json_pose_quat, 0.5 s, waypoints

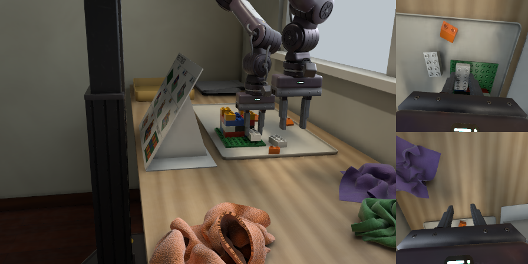R 355 -348 136, 0 0 -100, -100 3 0, 40. L 336 -103 44, 0 0 -100, -100 3 0, 30. Base. Camera -33 -1217 394, 16 94 -29, 99 -17 1
{"right": {"position": [0.355, -0.348, 0.136], "rotation": [0.002, 0.696, -0.718, -0.001], "gripper": 0.040}, "left": {"position": [0.336, -0.103, 0.044], "rotation": [0.000, 0.695, -0.719, 0.000], "gripper": 0.030}, "base": [0.000, 0.000, 0.000]}

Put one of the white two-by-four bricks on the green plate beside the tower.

{"right": {"rotation": [0.002, 0.696, -0.718, -0.003]}, "left": {"position": [0.337, -0.105, 0.036], "gripper": 0.000}}
